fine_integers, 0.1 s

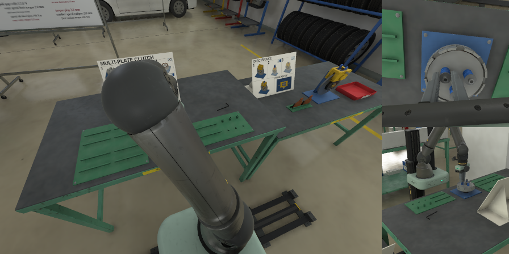R 486 45 92, -1 0 -100, -19 98 0, 20. Base. Camera 6 124 626, 62 -22 -75, -34 -94 0
48595,4470,9228,3017,-31208,53,1966,0,0,0

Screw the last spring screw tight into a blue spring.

48630,4553,9228,5782,-30820,56,3466,2,19,0
